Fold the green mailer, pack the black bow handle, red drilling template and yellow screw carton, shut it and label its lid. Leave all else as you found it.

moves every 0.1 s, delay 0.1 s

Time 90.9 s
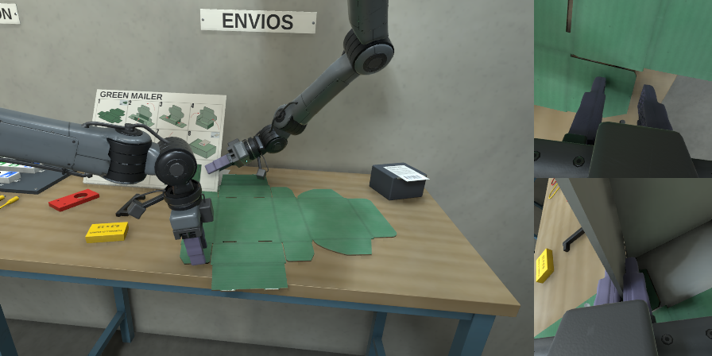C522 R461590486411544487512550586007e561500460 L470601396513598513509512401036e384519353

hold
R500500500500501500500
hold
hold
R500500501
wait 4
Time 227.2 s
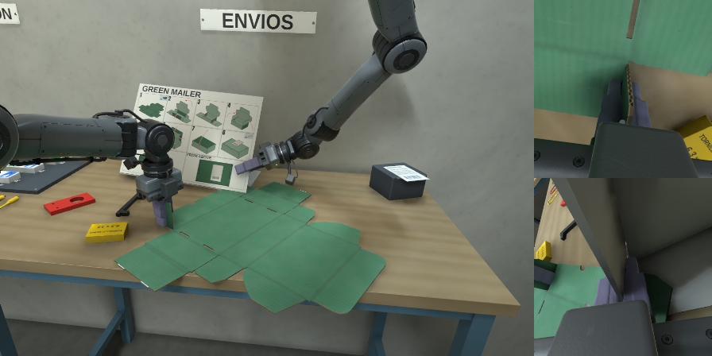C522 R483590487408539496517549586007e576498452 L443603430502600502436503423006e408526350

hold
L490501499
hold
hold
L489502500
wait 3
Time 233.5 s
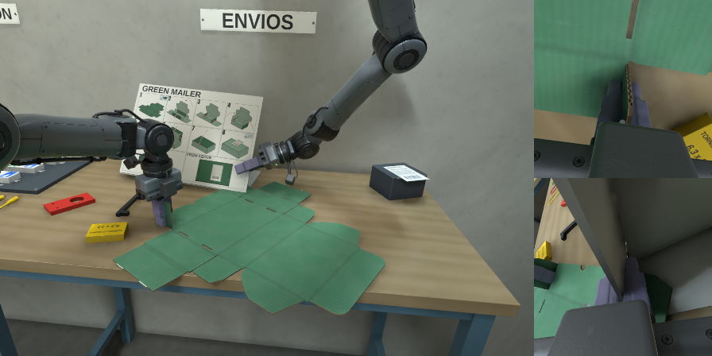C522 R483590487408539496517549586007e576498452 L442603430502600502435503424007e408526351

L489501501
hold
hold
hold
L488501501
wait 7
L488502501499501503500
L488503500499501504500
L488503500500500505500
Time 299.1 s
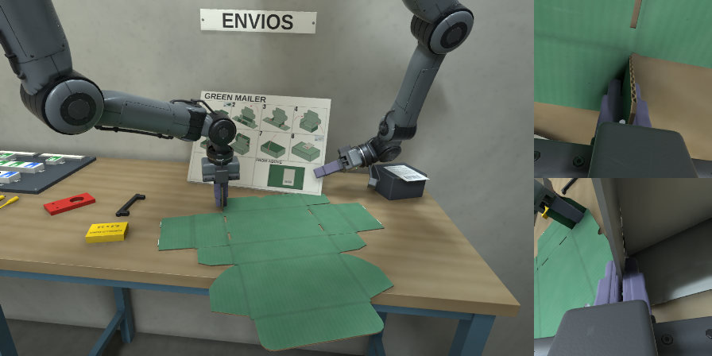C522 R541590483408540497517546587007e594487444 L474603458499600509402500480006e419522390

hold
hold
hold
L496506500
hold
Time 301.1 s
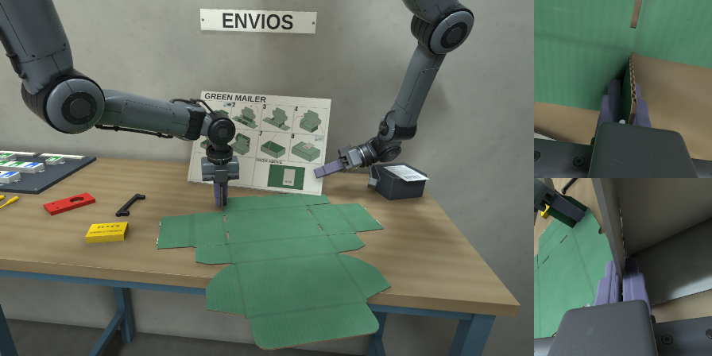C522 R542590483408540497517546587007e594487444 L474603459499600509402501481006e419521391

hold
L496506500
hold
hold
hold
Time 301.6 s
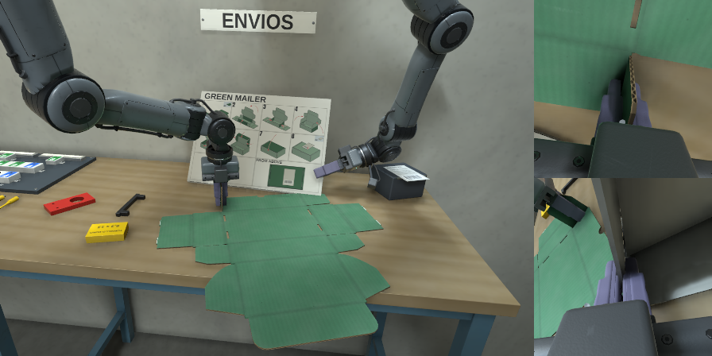C522 R542590483408540497517546587007e594487444 L474603460499600509402501482006e419521391

L496506500
hold
L496506500
hold
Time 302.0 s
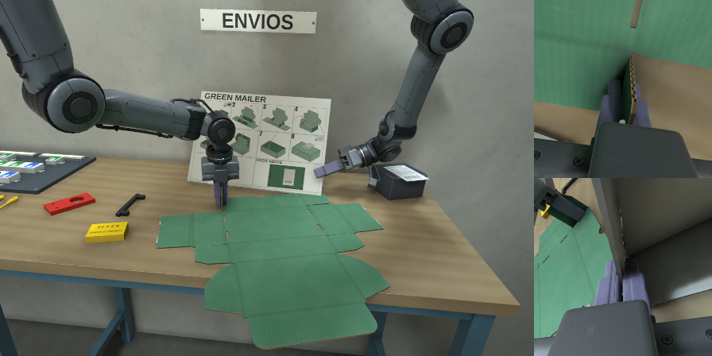C522 R542590483408540497517546587007e594487444 L474603460499600509402501482006e419521391

L496506500499500501500
hold
L496506500
hold
L496506500500501502500
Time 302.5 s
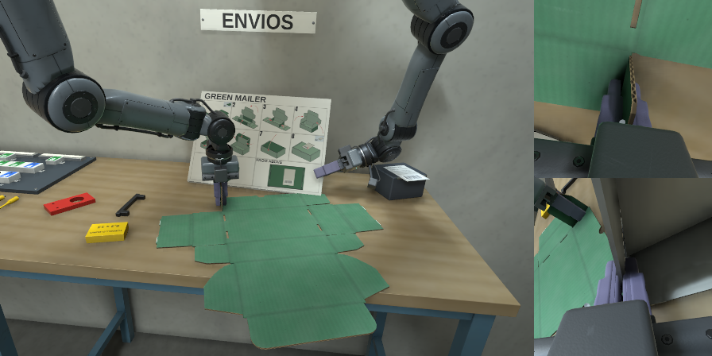C522 R542590483408540497517546587007e594487444 L474603460499600509402501482006e419521391

hold
L496506501
hold
hold
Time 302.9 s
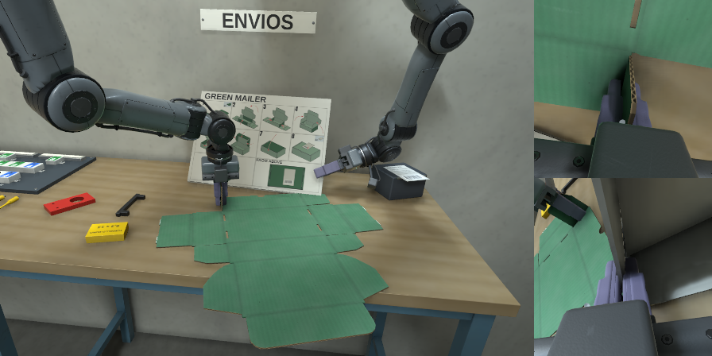C522 R542590483408540497517546587007e594487444 L474603460499600509401501483006e419521391

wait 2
L496506500
hold
L495506500
hold
L495506500499500501500
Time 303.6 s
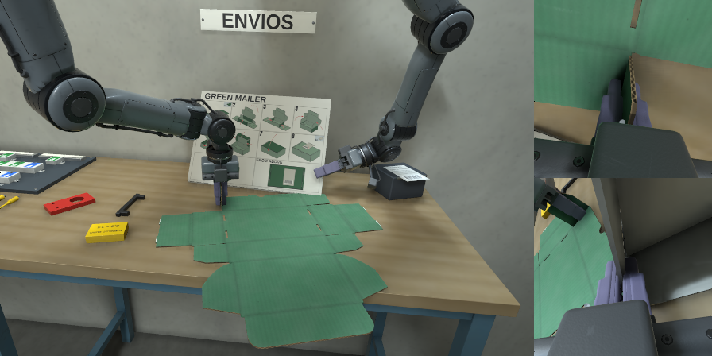C522 R542590483408540497517546587007e594487444 L474603460499600509401501483006e419521392

hold
hold
L496506500
hold
hold
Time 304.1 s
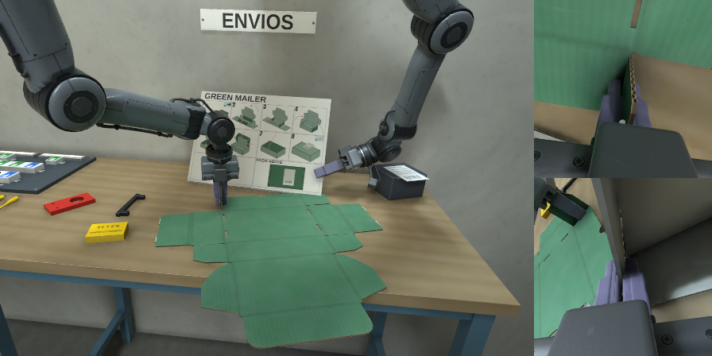C522 R542590483408540497517546587007e594487444 L473603461499600509401501484006e419521392

L496506500
hold
L496505500500500501500
hold
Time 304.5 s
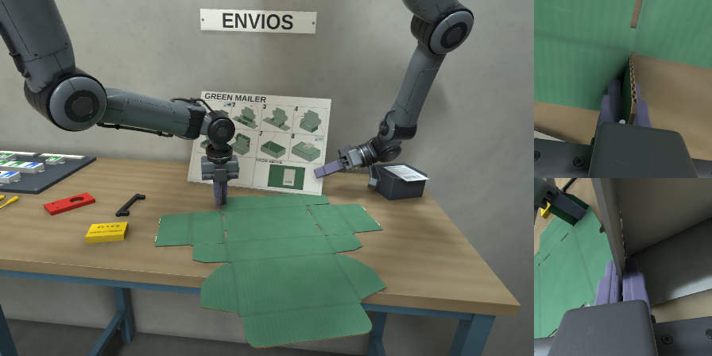C522 R542590483408540497517546587007e594487444 L473603461499600509401501484006e419521392

L496506500
hold
hold
L496506500499500502500
hold
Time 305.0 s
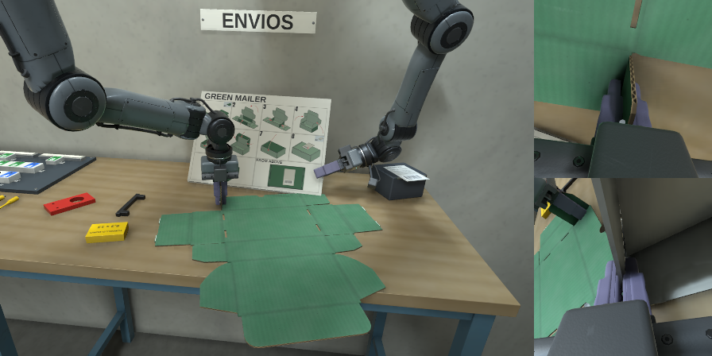C522 R542590483408540497517546587007e594487444 L473603461500600509401501484006e419521392

L496506500
L496506500500500501500
hold
L496506500
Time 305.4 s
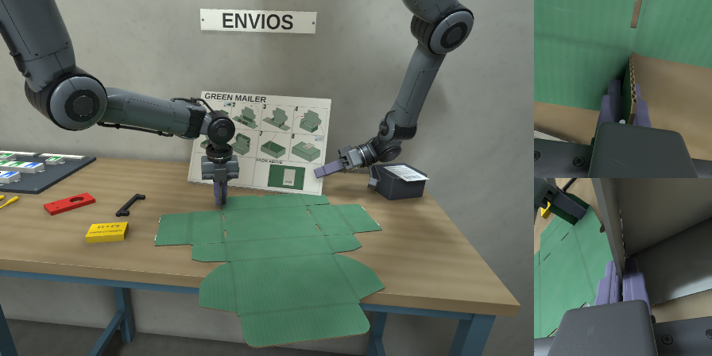C522 R542590483408540497517546587007e594487444 L473603461499600509401501485006e419521392

hold
L496506500
L496506500499500501500
hold
L496506500
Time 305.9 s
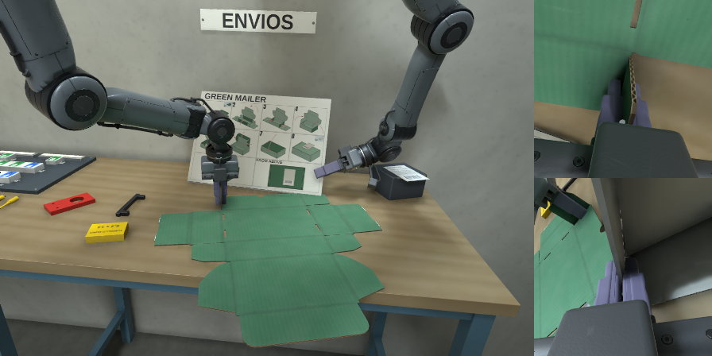C522 R542590483408540497517546587007e594487444 L473603462500600509401501485006e419521393

hold
L496506500500500501500
hold
L496506500
hold
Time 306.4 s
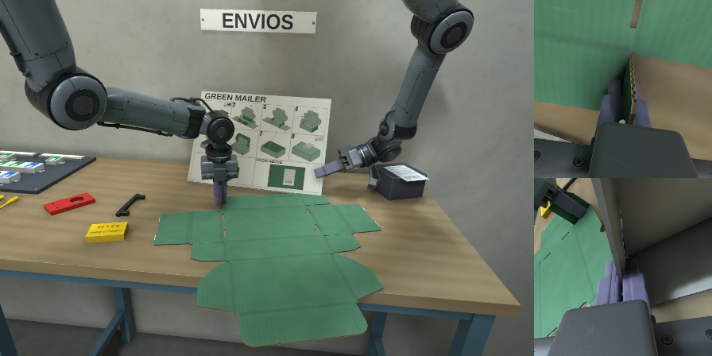C522 R542590483408540497517546587007e594487444 L473603462500600509401501485006e419521393

hold
hold
L496506500
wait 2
L496506500499500502500
hold
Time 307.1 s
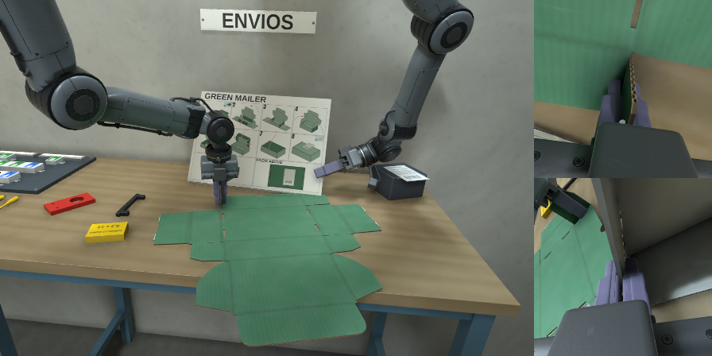C522 R542590483408540497517546587007e594487444 L473603462500600509401501486006e419521393

L496506500500500501500
hold
L496506500
hold
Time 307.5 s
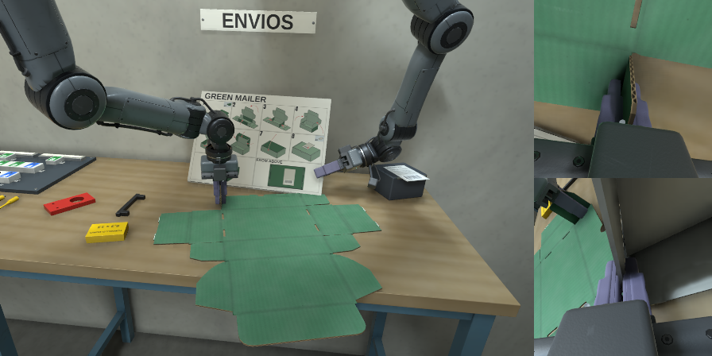C522 R542590483408540497517546587007e594487444 L473603462499600510401501486006e419520393

hold
hold
L496506501499501501500
hold
hold
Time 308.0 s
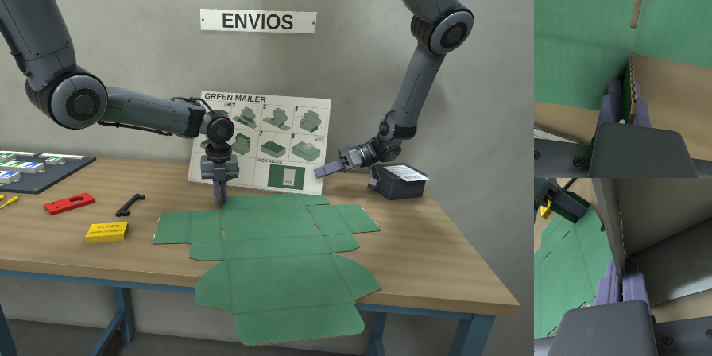C522 R542590483408540497517546587007e594487444 L473603462500600509401501487006e419520393

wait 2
L496506500
hold
L496506500
hold
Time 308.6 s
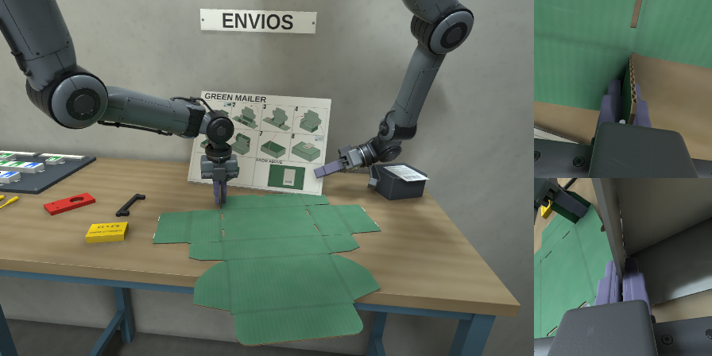C522 R542590483408540497517546587007e594487444 L473603463500600510401501487006e419520394

L496506501
hold
hold
hold
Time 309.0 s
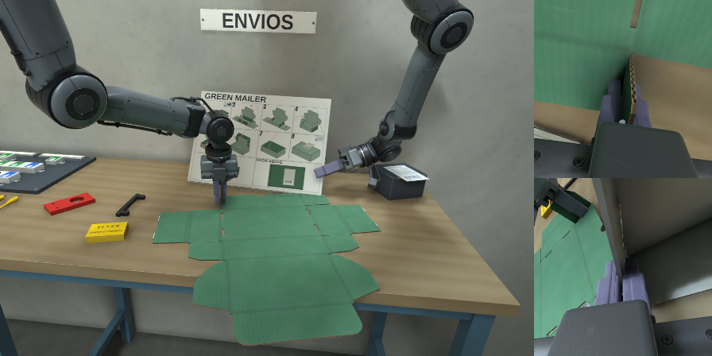C522 R542590483408540497517546587007e594487444 L473603463500600510401501487006e419520394

hold
hold
hold
hold
L496506499499500501500
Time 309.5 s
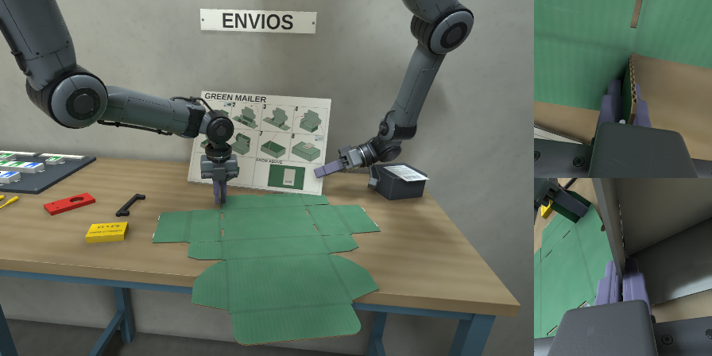C522 R542590483408540497517546587007e594487444 L473603463500600510401501487006e419520394

hold
L496506499
hold
L496506499499500502500
hold
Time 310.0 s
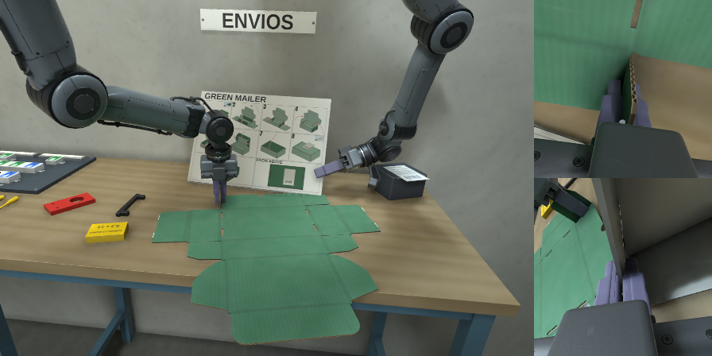C522 R542590483408540497517546587007e594487444 L473603463500600510401501488006e419520394

L496506499499500501500
hold
L496506499
hold
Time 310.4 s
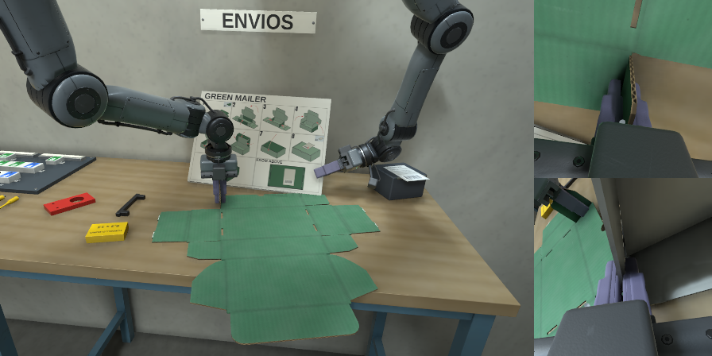C522 R542590483408540497517546587007e594487444 L473603463500600510401501488006e419520394

L496506500
L496506500499500501500
hold
hold
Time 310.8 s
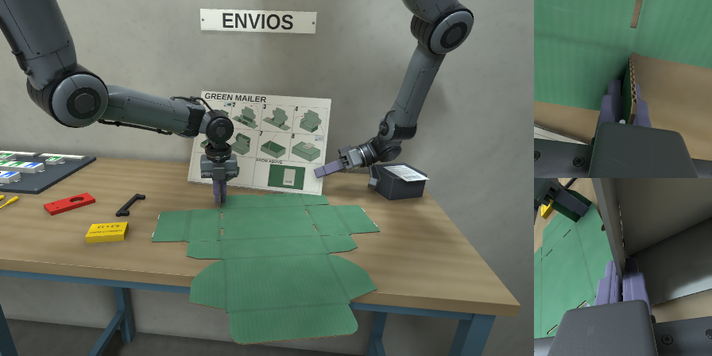C522 R542590483408540497517546587007e594487444 L473603464500599510401501489006e419520394

L496506499499500502500
L496506499
L496506499
L496506499
